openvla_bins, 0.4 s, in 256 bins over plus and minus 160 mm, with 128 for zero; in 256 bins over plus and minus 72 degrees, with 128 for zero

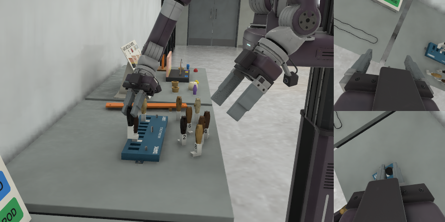R -116 1 1088, -30 89 -34, -90 -15 42, 22. L 125 -13 725, -63 76 13, -18 -31 93, 94. Base. Camera 474, 3 -96 -29

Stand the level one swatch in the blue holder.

128 143 132 128 125 127 33 128 128 128 128 128 128 255 128 128 128
